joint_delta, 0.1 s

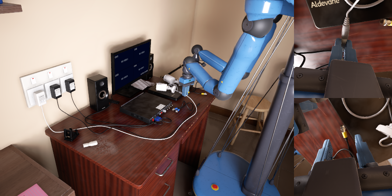R joints -10 6 109 12 -111 -53, 458 -106 94, 3 20 -98, 92 -38 -5, 48. L joints -31 9 97 1 -106 12, 435 2 51, 1 -1 -100, -33 -94 1, 8. Torso joints 656. Base. Camera -55 1230 708, 48 -74 -48, -83 -56 3

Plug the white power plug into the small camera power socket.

R481498498444494337500 L499498484497516501510 B500500500
